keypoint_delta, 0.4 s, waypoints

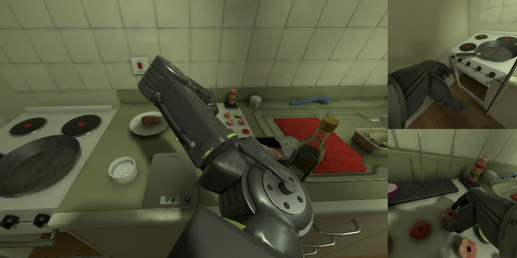R 66 475 684, -28 91 29, 72 1 69, 17, tips 13 17 105, 13 57 105, 5 37 61, -9 34 53, -18 33 48. L -500 288 -119, 17 88 44, 93 0 -37, 72, tips 13 3 104, 18 -82 105, 4 -82 105, -11 -82 102, -23 -83 89. Base. Head -58 40. Camera 499, 0 64 77, 100 0 0

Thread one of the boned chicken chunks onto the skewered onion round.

R484437515512499510490499488t501513497i501487497m500500496r500500497l501501497 L500500500i500500500m500499500l500500500 B500500500 E500500
